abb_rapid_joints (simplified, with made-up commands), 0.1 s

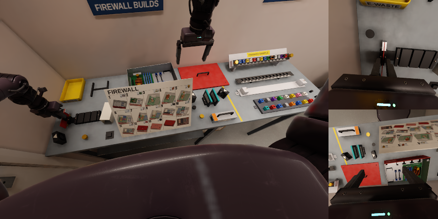R joints 135 28 -132 89 -73 39 142, 536 -201 339, 0 0 -100, 0 100 0, 110. L joints 90 57 -122 56 -63 17 -87, 508 540 65, 0 0 -100, 1 -100 0, 16. Torso joints 816. Base. Camera 122 -9 669, 48 -8 -87, -17 -99 0
T_ROB_R: MoveAbsJ [134.7,27.6,-131.8,89.0,-73.5,38.8,142.5], v10, fine, tool0;
T_ROB_R: g_MoveTo 110.0;
T_ROB_L: MoveAbsJ [90.1,57.3,-122.0,55.5,-62.9,17.2,-87.2], v10, fine, tool0;
T_ROB_L: g_MoveTo 16.0;
Set_torso [815.7];
Set_base [0.0,0.0,0.0];

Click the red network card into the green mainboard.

T_ROB_L: MoveAbsJ [90.2,57.7,-121.9,55.8,-62.5,17.2,-87.3], v20, fine, tool0;
T_ROB_L: g_MoveTo 0.0;
